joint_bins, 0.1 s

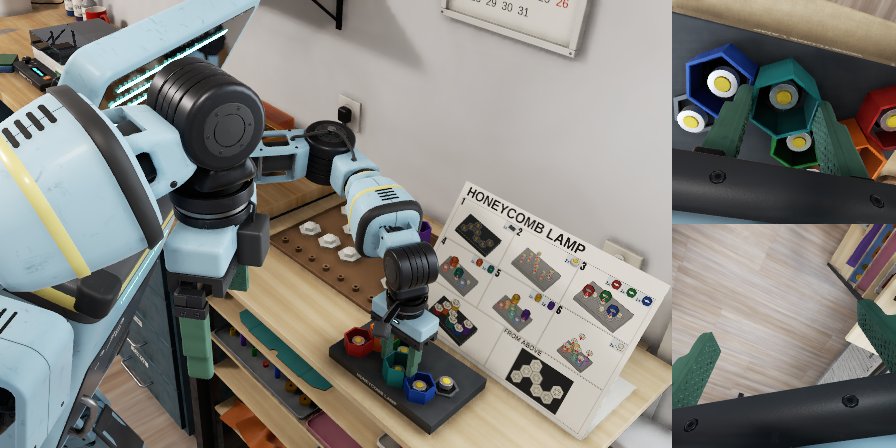R joints 11 139 53 98 -36 105 -134, 349 -254 500, 0 0 -100, 0 100 0, 110. L joints 112 33 -99 93 88 -80 113, 527 162 68, 1 0 -100, -79 61 -1, 47. Torso joints 432. Base. Camera 509 -712 927, -10 83 -55, 99 15 4

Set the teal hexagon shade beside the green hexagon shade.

128 128 128 128 128 128 128 255 128 128 128 128 128 128 128 133 128 128 128 128
